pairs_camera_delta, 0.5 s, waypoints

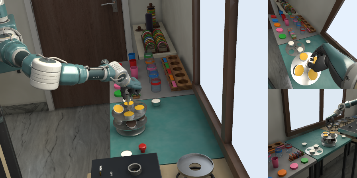R -28 30 1616, -14 73 67, 76 -36 54, 8, tips 15 30 124, 16 61 125, 6 45 63, -10 42 56, -22 42 51. Base. Camera 1745, -9 -89 -46

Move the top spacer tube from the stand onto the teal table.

position x=+6 y=-41 z=-13 rotation rx=+0.0 ry=-0.1 rz=+0.0 grip=-8 thumb thumb_x=+2 thumb_y=+12 thumb_z=-3 index index_x=+2 index_y=-11 index_z=-4 middle middle_x=+0 middle_y=+0 middle_z=+0 ring ring_x=+0 ring_y=+0 ring_z=+0 little little_x=+0 little_y=+0 little_z=+0 | base forward=+0 left=+0 turn_left=+0.0
